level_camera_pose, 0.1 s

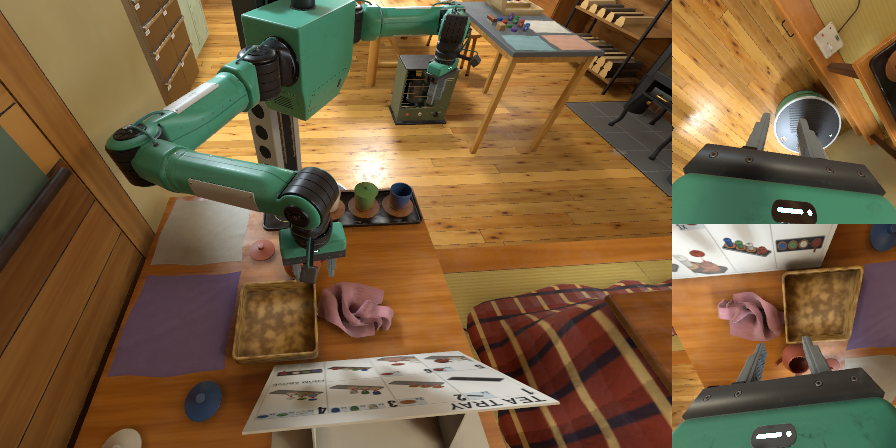R -31 525 319, 1 100 0, -98 1 -19, 54. L 348 506 1005, 0 100 0, -71 0 -70, 40. Base. Camera 725, 2 76 65, 100 -2 0
R492631330501600500402501481054 L587626501500600500429500430040 B500500500

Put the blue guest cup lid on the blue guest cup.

R485634323501600498401500486051
